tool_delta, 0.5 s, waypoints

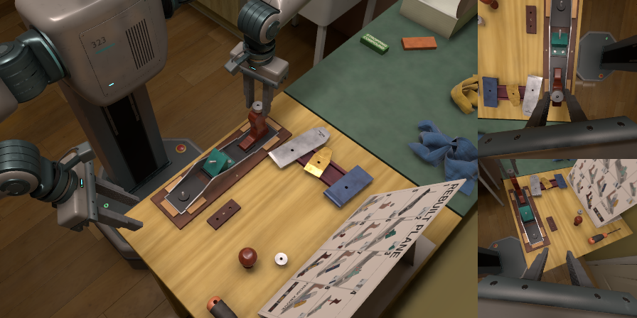R -234 766 383, 49 86 13, 25 0 -97, 46. L 27 816 702, 0 100 0, -82 0 57, 37. Base. Camera 959, -2 83 55, 100 3 0

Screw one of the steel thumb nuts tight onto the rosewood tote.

R500500500 L500500499501500360500 B500500500
